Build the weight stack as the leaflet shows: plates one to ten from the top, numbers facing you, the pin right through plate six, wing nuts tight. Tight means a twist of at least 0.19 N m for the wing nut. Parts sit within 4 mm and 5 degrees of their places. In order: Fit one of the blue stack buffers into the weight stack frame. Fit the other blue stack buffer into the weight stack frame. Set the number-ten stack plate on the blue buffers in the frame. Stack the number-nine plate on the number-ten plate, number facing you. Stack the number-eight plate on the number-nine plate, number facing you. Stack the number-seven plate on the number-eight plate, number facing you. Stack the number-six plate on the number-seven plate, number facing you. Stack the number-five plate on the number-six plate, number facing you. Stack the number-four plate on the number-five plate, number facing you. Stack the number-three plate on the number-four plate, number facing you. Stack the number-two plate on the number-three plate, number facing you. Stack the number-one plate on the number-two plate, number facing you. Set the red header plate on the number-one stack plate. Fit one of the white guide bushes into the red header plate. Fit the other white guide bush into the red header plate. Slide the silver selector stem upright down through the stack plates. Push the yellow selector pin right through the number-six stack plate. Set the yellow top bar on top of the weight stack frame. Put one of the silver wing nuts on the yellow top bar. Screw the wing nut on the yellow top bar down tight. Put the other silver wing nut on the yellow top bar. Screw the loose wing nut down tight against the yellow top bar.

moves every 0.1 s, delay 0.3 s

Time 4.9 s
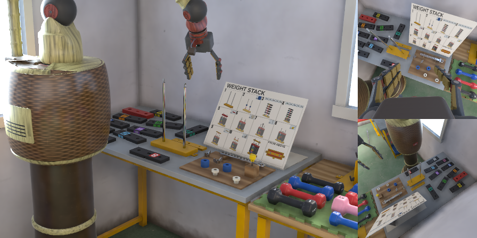C518 R529619742515589543594500467094e451478730

hold
hold
hold
hold
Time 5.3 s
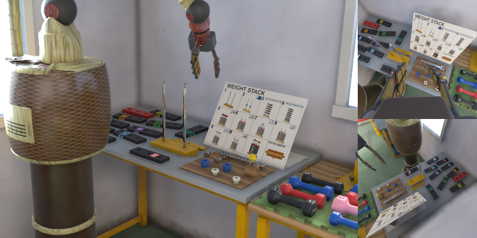C518 R531618748516587547595500468057e453479731

R498498501
R497497500
hold
hold
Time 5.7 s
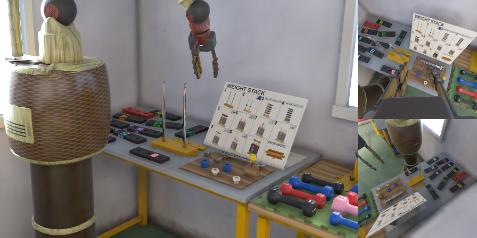C518 R531619748516586548595500468050e453479731

hold
hold
R499499500
R499502500e503505500
R498506500e503509500
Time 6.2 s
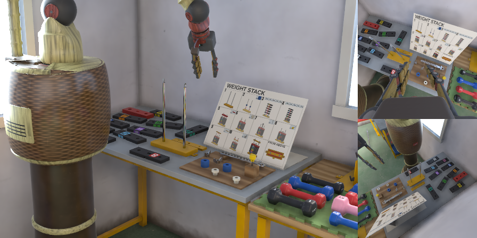C518 R531618748516586548595500468050e453479731

R498510500e502514500
R498513500e502517500
R498518500e503521500
R498521500e504523500
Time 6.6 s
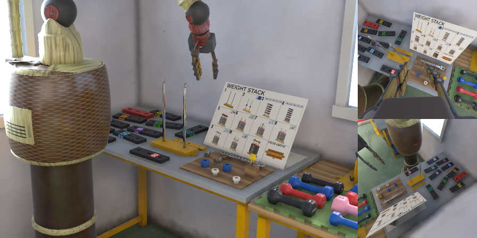C518 R531620748516586548595500468050e453480731

R499524500e505525500
R499522500e504524500
R499520500e503523500
R499518500e502522500
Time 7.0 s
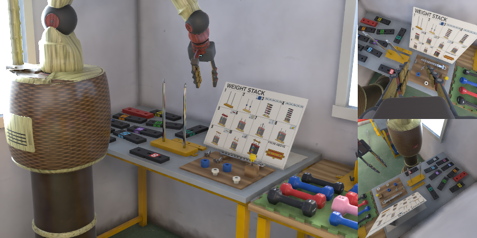C518 R531629748516586548595500468050e454488731

R498519499e502522500
R498518499e502522500
R498517500e502521500
R499517500e502520500
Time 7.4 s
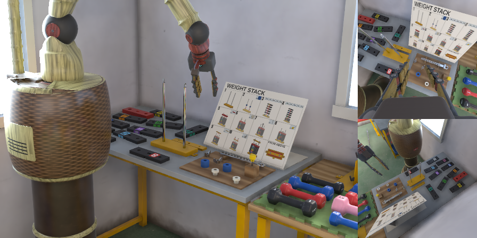C518 R531638748516586548595500468050e454497731

R499518500e503521500
R499517500e502520500
R498517500e502520500
R498515500e501519500
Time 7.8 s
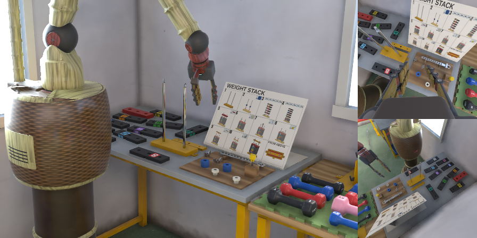C518 R531646748516586548595500468050e454505731

R498517500e502520500
R499516500e502520500
R499518500e503521500
R499516499e502520500
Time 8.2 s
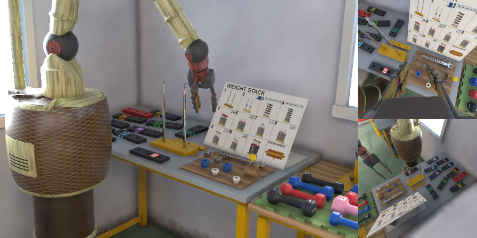C518 R531653748516586548595500468050e454512731

R498517499e502520500
R498516500e502519500
R498516500e502519500
R499516500e502519500
